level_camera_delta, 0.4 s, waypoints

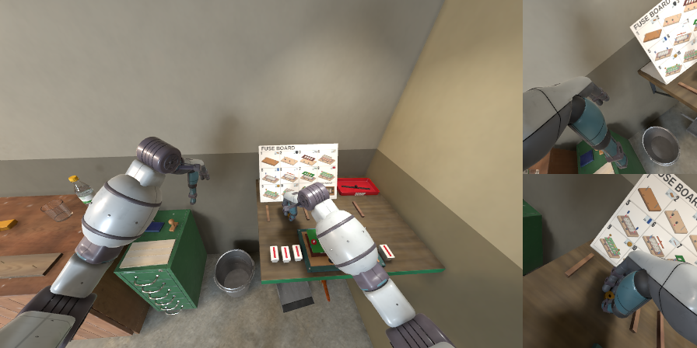R 136 662 550, 0 100 -1, -25 1 97, 17, tips 21 37 154, 34 72 155, 10 77 155. L -251 473 530, 0 100 0, -8 0 -100, 119, tips 21 13 152, 30 -130 154, 6 -130 154. Base. Camera 683, 0 61 80, 100 0 0

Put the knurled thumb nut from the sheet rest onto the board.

R501498500500500500483t501511498i499497499m499495499 L500500500 B500500500
